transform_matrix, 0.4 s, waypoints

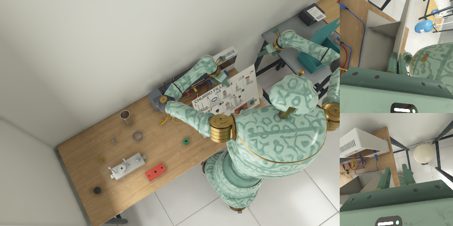R 569 -126 196, 20 41 -89, 42 -85 -30, 32. L 365 127 242, -23 -57 -79, -77 -39 50, 3. Base. Camera -342 442 1624, 38 1 -92, -9 -99 -5
right matrix: 0.885 0.420 0.199 0.569 0.313 -0.855 0.413 -0.126 0.344 -0.304 -0.889 0.196; gripper: 0.032
left matrix: 0.599 -0.769 -0.225 0.365 -0.720 -0.394 -0.571 0.127 0.350 0.504 -0.789 0.242; gripper: 0.003
base: 0.000 0.000 0.000

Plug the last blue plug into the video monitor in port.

right matrix: 0.886 0.420 0.198 0.569 0.313 -0.855 0.414 -0.126 0.343 -0.304 -0.889 0.196
left matrix: 0.598 -0.770 -0.222 0.412 -0.724 -0.399 -0.563 0.150 0.345 0.497 -0.796 0.242; gripper: 0.000
